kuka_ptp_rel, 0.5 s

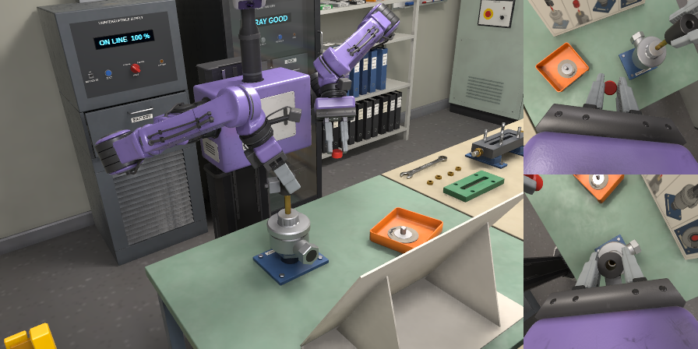R joints 99 59 105 101 79 104 -57, 518 -197 216, 16 44 -88, 94 -34 0, 40. L joints 145 25 63 112 96 59 31, 474 -23 232, 47 -31 -82, -55 -83 0, 25. Torso joints 676. Camera 1247 -691 666, -78 45 -44, 53 85 -7

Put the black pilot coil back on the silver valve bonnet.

R: PTP_REL {A1 -3.01, A2 0.53, A3 1.70, A4 1.20, A5 -1.04, A6 -0.93, A7 0.47}
R: GRIP(0.3)
L: PTP_REL {A1 0.39, A2 -0.13, A3 -0.31, A4 -0.01, A5 0.49, A6 -0.28, A7 -0.10}
L: GRIP(0.0)
